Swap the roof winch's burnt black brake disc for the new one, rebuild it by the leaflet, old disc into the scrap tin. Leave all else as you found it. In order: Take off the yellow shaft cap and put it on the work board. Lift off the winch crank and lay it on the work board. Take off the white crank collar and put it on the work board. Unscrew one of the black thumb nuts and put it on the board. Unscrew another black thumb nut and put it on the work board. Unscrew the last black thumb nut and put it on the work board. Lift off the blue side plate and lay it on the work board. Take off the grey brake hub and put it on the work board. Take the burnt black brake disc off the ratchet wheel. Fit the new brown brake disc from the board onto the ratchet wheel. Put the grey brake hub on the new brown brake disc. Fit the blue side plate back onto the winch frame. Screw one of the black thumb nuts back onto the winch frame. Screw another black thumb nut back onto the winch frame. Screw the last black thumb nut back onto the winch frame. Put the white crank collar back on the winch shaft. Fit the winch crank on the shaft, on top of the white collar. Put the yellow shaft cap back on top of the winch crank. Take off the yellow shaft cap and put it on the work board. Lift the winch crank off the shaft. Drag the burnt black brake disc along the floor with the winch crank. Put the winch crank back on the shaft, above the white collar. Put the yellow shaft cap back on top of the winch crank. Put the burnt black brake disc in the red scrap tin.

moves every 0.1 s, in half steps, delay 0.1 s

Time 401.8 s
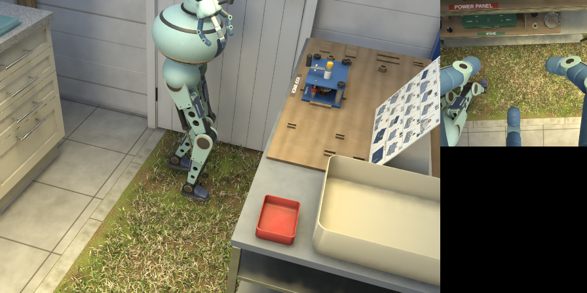C537 R509674644544588484430523432081t500451646i542524646m458524646e495564720

B434500499
B437500499
B441500499
B447500500
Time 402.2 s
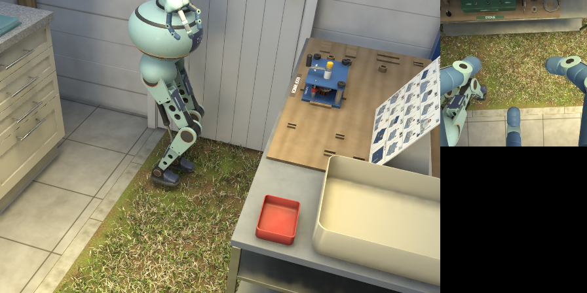C537 R481674652545588484430523432081t500451646i542524646m458524646e468564728

B455500500
B464500500
B475500499
B486500500
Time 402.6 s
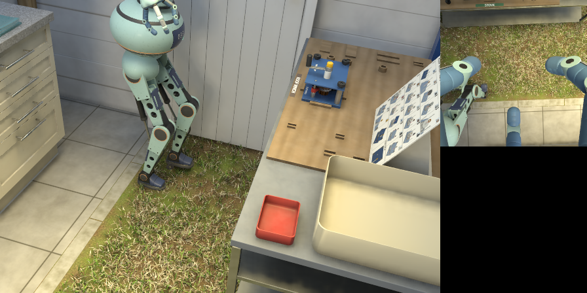C537 R463674657545588484430523432081t500451646i542524646m458524646e448564734

hold
hold
hold
hold
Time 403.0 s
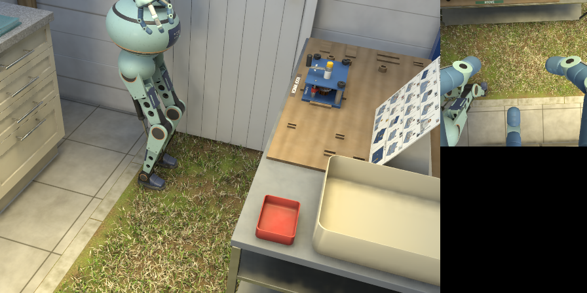C537 R459674659545588484430523432081t500451646i542524646m458524646e445564735

hold
hold
hold
R519514505495486509500t500505500i496498500m504498500
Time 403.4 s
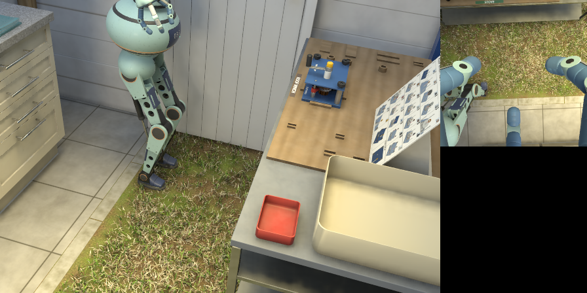C537 R459674659544588484430523432081t500451646i542524646m458524646e445564735

R539530512489470517500t500512500i490494500m510494500
R559544518486454525500t500512500i490494500m510494500
R577554521486442532500t500512500i490494500m510494500
R587562524488434536500i493496500m507496500
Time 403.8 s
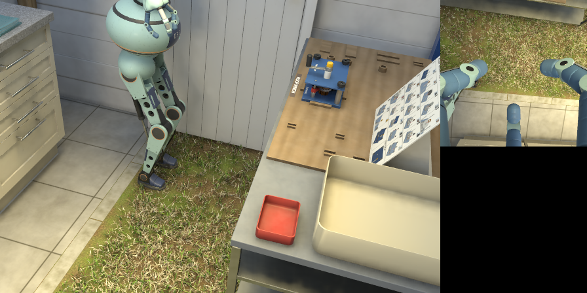C537 R466680661537592487444511418063t500461646i534520646m465520647e449564734

R586564526489430534500t500507499i492495498m509495498
R586564526493428532500t500504500i497499500m503498500
R586564526497428530500t500502500i497499500m503498500
R582564528501428528500t500511496i486492495m514492495
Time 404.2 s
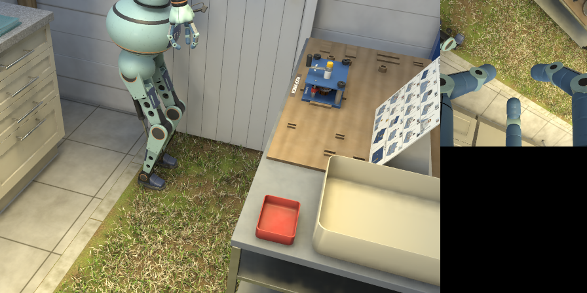C537 R485694667517598493492495400044t500470646i526515645m474515646e462569729

R580566534505428529500t500501501i499499501m501499501
R576570543508426529500t500508498i492495497m509495497
R568570550511428526500t500495502i506504503m494504503
R559570558516430525500
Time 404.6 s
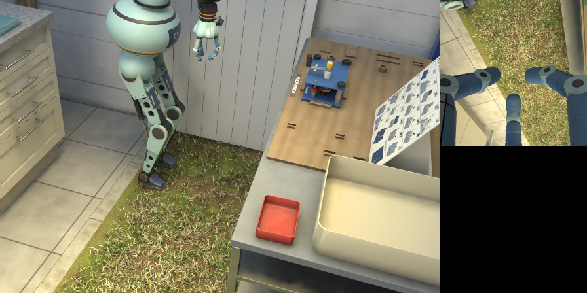C537 R502709674496600500546502411032t500475645i520512645m480511645e478579722

R554570564520430523500
R545570570523434520500i503501501
R536568575524440518500
R527568579525444517500
